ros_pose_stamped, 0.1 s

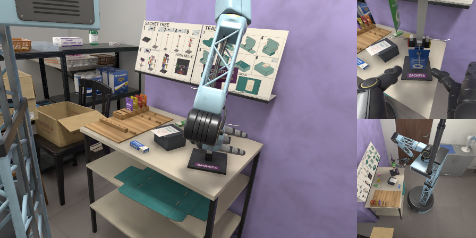R 539 -34 172, 51 69 -52, 80 -60 0, 72, tips 0 -49 176, 30 123 158, 0 46 178, -30 124 158. Base. Camera 112 -694 552, 39 84 -37, 92 -39 7
pose: {position: {x: 0.5393, y: -0.0342, z: 0.1715}, orientation: {x: -0.779, y: -0.389, z: -0.439, w: 0.221}}
gripper: {position: 0.0715}
thumb: {thumb_x: 0.0000, thumb_y: -0.0487, thumb_z: 0.1760}
index: {index_x: 0.0303, index_y: 0.1234, index_z: 0.1583}
middle: {middle_x: 0.0000, middle_y: 0.0461, middle_z: 0.1780}
ring: {ring_x: -0.0303, ring_y: 0.1241, ring_z: 0.1576}
base: {forward: 0.0000, left: 0.0000, turn_left: 0.000}

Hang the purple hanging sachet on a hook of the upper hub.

pose: {position: {x: 0.4917, y: -0.0276, z: 0.1873}, orientation: {x: -0.788, y: -0.375, z: -0.439, w: 0.214}}
index: {index_x: 0.0303, index_y: 0.1245, index_z: 0.1574}
ring: {ring_x: -0.0303, ring_y: 0.1251, ring_z: 0.1566}
